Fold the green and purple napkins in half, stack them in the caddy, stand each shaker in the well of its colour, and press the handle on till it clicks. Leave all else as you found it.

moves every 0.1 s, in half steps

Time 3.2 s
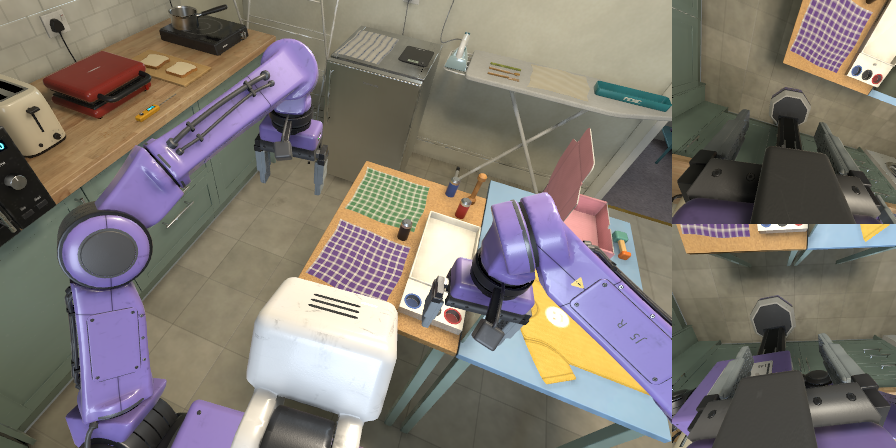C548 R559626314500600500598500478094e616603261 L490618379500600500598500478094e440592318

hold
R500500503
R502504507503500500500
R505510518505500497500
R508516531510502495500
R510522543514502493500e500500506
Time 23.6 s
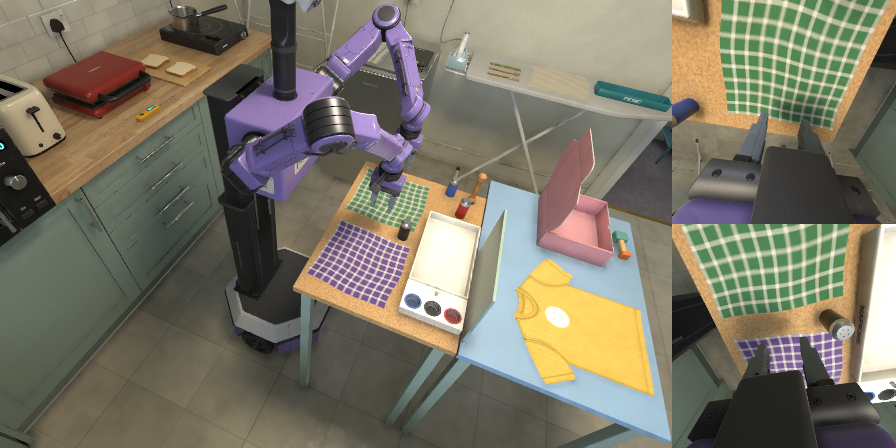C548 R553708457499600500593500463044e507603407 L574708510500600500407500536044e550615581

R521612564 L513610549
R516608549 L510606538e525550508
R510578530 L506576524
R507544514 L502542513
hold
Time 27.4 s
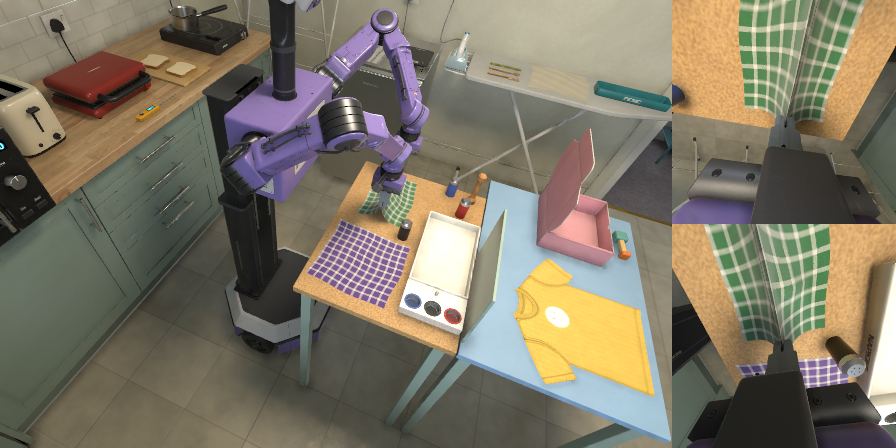C548 R556711465501600500593499463002e512606414 L576711517501600500407501536002e548619586

R516378479497500497500 L514378481500500497500e466464505
R520378475498500496500 L518376476500500497500e479478503
R522376469497500495500 L521374470498500496500e492494503
R525378466498500493500 L525376469498500493500e503504500
R529386461497500492500 L530386463497500492500e508492485
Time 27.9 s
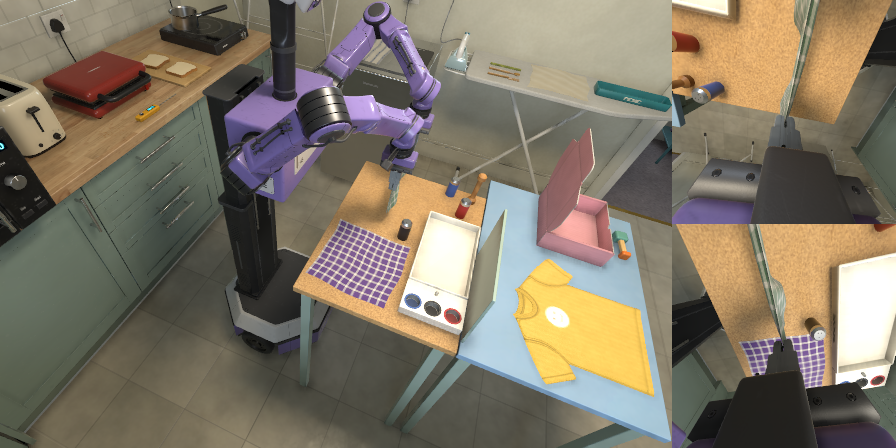C548 R560687461504600499593496464002e502598408 L580687512503600498407504536002e543615588

R535398454497500492500 L535398457497500492500e508474470
R542420443495500490500 L543418445496500489500e512460452
R551440433494500489500 L550440434495500488500
R559468421492500485500 L560466422495500485500
R568488411492500482500 L569488412495500482500
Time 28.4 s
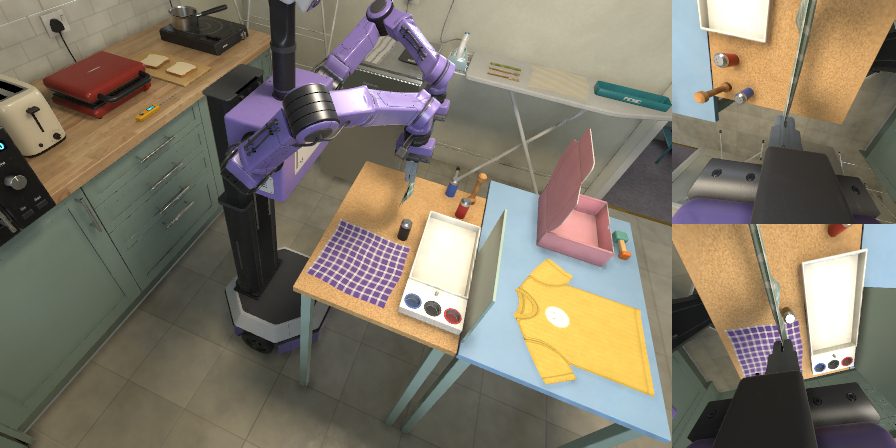C548 R568671450511599496593489464002e497595404 L588671501511599496407512535002e546609579

R574508403492500479500e505518464 L579508404493500481500
R580518397492500479500e510526461 L581520398492500479500
R581526393492500479500 L582526394490500478500
R582528391490500478500 L584530392491500476500
R581530393490500478500 L582530394491500476500
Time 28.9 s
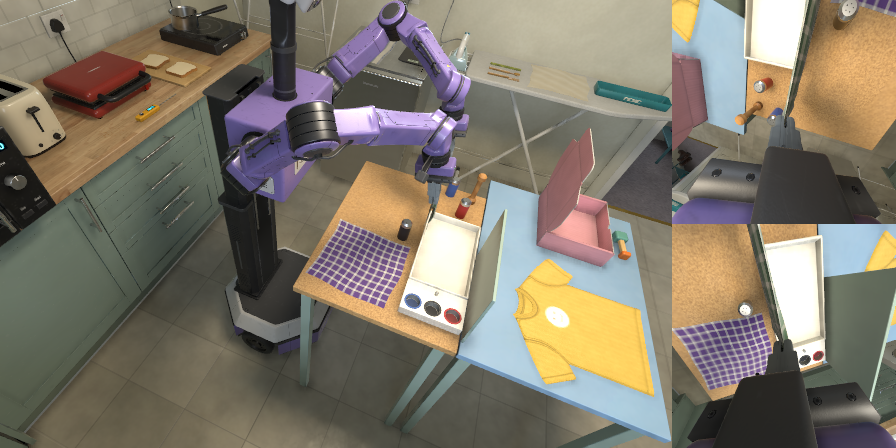C548 R584674430524597492590475465002e499600397 L603673482523597491410525534002e554606561

R580530394490500478500 L581530395491500476500
R577530397490500478500e518536470 L580530397490500478500
R577532397490500478500e519538469 L580532400490500478500
R574534403492502479500 L576534404492502479500
R570536408493500481500 L573536410492502479500
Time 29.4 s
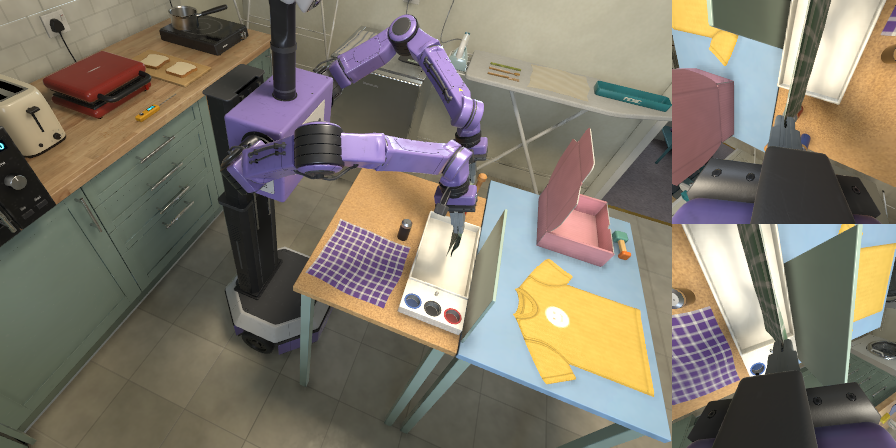C548 R599680410537592486586460467002e502607391 L619679462537592486414539533002e561610542

R564540418493500483500 L567542420493500481500
R556544430495500485500 L559546432493500483500
R549552444495500488500 L549554447495500488500
R540558458495500490500 L541560459497500492500e518548452
R531566471 L532568472498500493500e516548464
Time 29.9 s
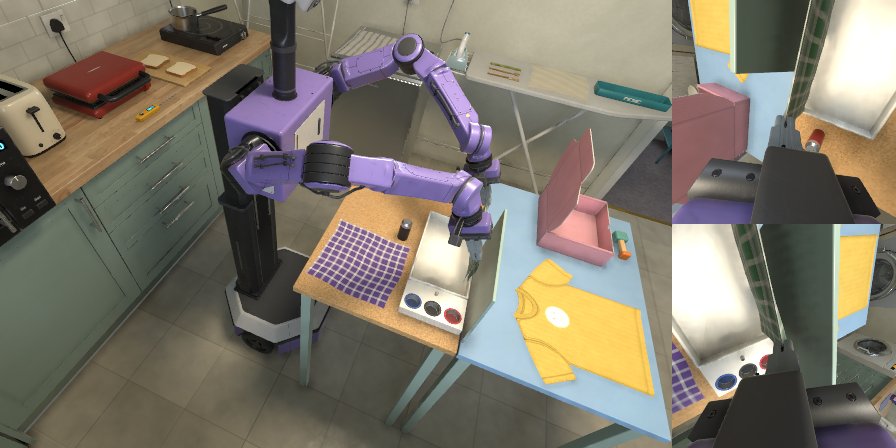C548 R610689397545588483582452468002e507615389 L630688448545588482418548531002e565617528

R519570485 L523572486500500497500
R496570499502500504500 L497572500503500503500
R471564512505500510500 L473566513505500510500
R450562520507500517500e499512489 L452562522505500515500
R441558525507502519500e496510486 L442558526508500518500
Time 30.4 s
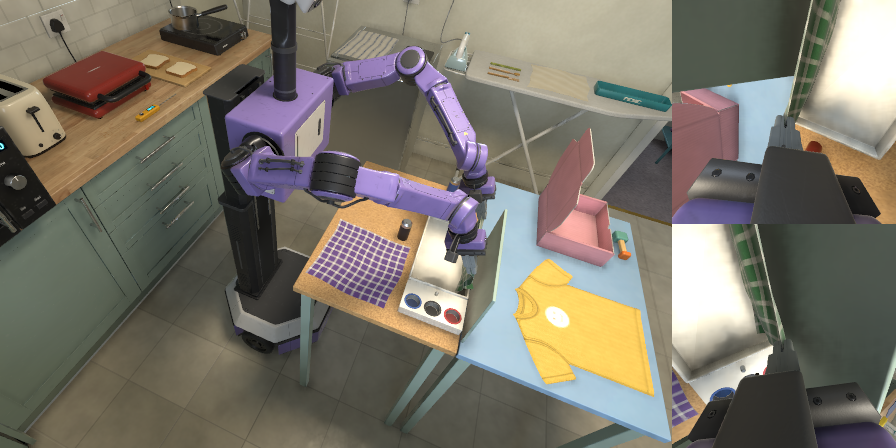C548 R609702396543589484583454468002e510620388 L629701447542589483417545532002e567623525

R437558527508500521500e496510486 L441558528507500519500
R439558527508500521500e496508489 L441560528508500521500
R438558525508500521500e498508490 L439562527508500521500
R438558525508500521500e499510492 L438562528508500521500
R437558527508500521500e499512492 L437560527508500521500
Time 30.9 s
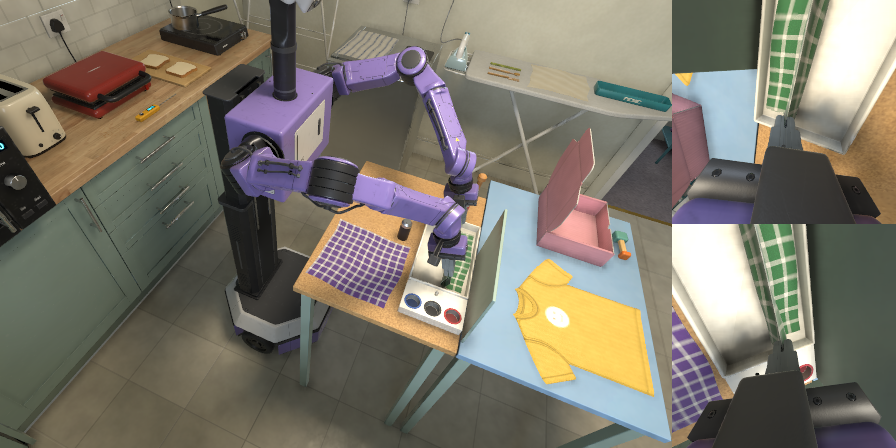C548 R598713400530595489588468466002e509622386 L617712452530595488412532534002e568624527

R437558527508500521500e501512493 L438558528510498519500
R437558527508500521500e502514491 L439558527510498519500
R441554525507500519500e504516493 L442556526510500519500
R456540517505500515500 L457542518
L474524512503500508500
